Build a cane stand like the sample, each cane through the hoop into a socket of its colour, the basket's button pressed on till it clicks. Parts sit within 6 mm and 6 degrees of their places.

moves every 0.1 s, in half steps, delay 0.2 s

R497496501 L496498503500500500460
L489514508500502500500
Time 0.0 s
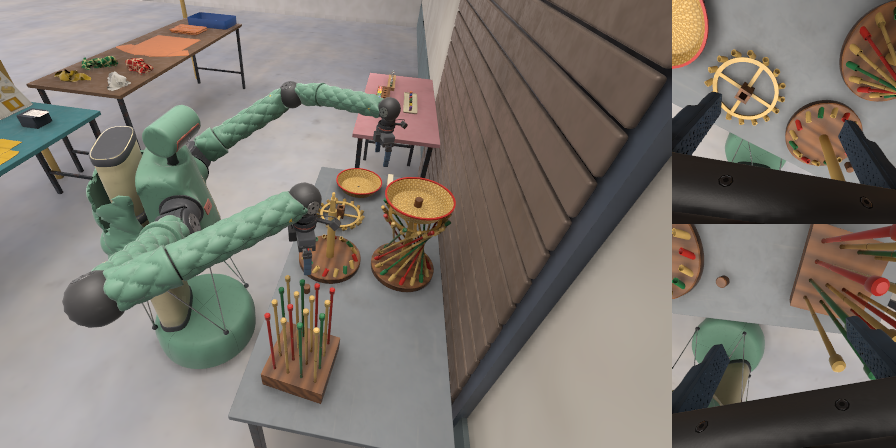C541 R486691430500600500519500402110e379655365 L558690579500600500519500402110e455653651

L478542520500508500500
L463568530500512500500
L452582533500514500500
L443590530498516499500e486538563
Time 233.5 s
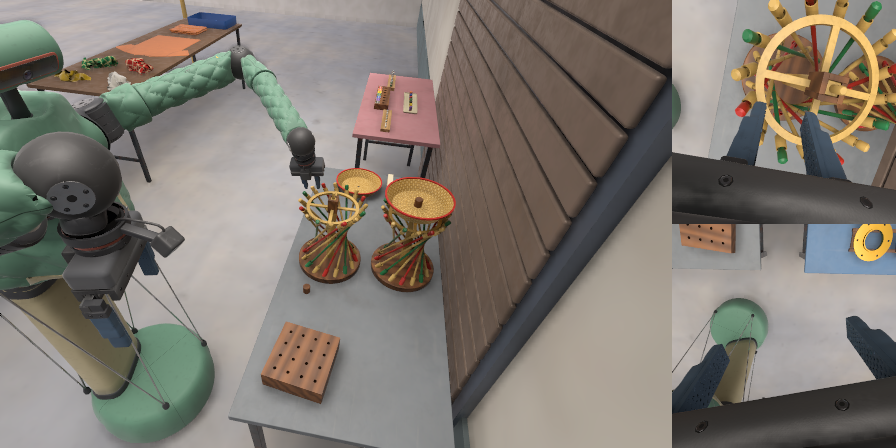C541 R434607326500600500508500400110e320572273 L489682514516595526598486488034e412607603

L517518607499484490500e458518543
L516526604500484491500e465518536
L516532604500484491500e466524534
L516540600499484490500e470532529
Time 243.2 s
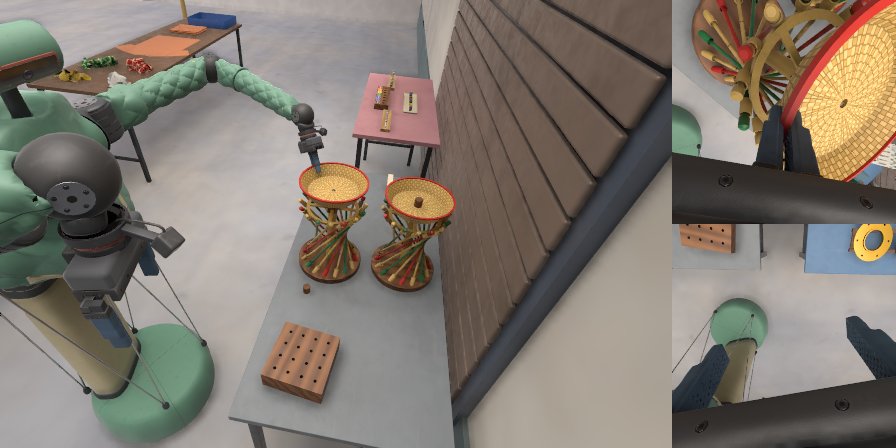C541 R434607326500600500508500400110e320572273 L492686540529585456550447432004e373624636

L497520501
L497522501
L497520501
L497512501
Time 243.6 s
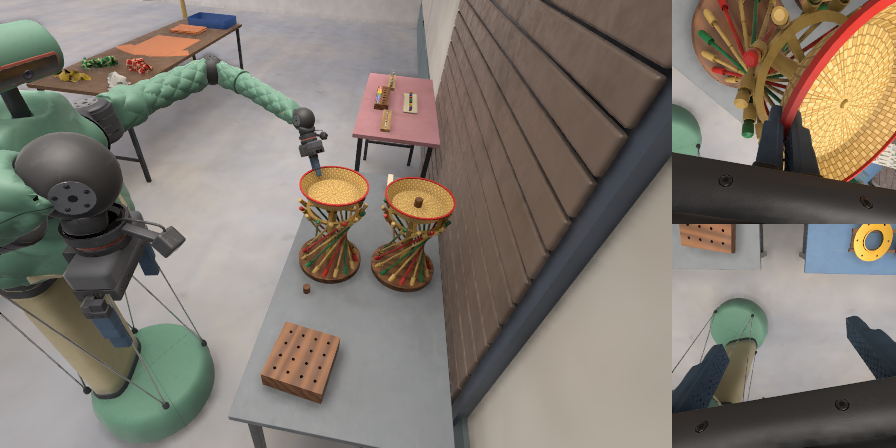C541 R434607326500600500508500400110e320572273 L493690540529584455550446432004e373626636

hold
hold
hold
R480518482500490500465 L497498501500500500526
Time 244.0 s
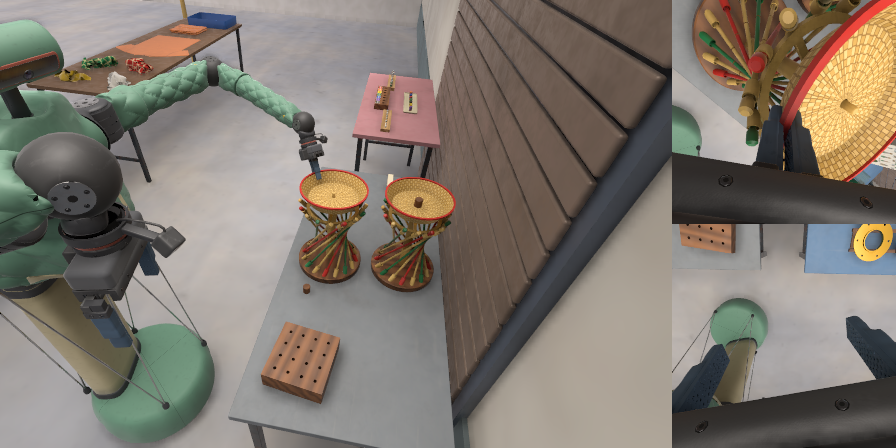C541 R434607326500600500508500400110e320572273 L493694540529584455550446432004e373627636

R465544468500478500460 L496494503
R462564466500470500460e482574470 L489474512
R465576476500466500460e471524491 L481450522500500500500e483484507
R474584506500464500469e488508498 L476444528e479480509
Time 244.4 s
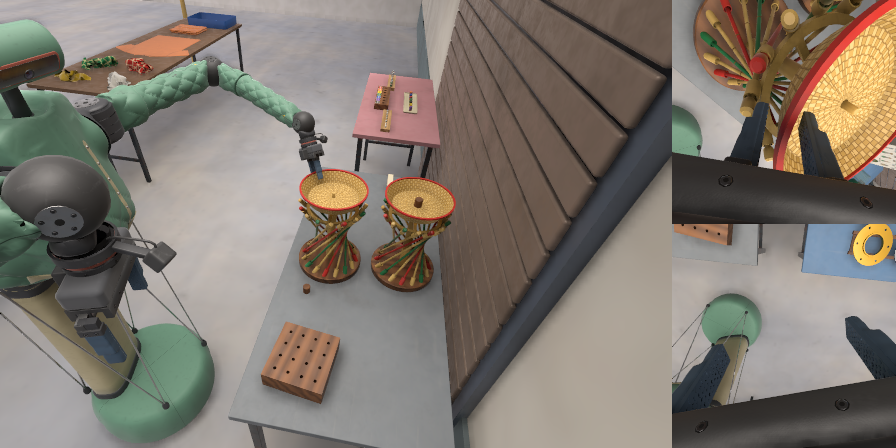C541 R430614322500600500519500402098e318580269 L492693541529584455550446432030e373627636

R485592535498462499500 L471444528499498502500
R503592558498460499500 L462456516499492506500
R514584567500462500500 L454460493497486510500
R517570561500468500500 L447464485497484510500
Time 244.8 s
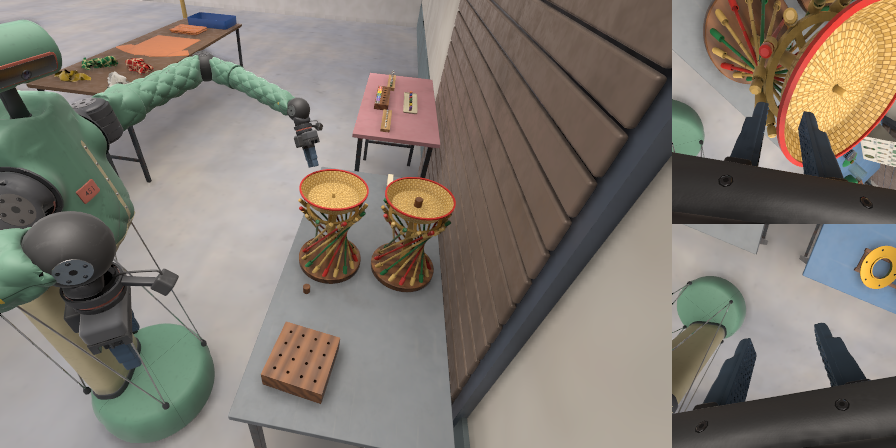C541 R426633325500600500545500411056e313587267 L487682546529584455551447433030e366624639

R513554552500474500500 L442462482497484510500
R507542545500476500500 L439460483497484510500
R506536544500478500500 L441464486497484510500e481488506
R506530540501482498500e556532498 L453470490498486508500e487486502
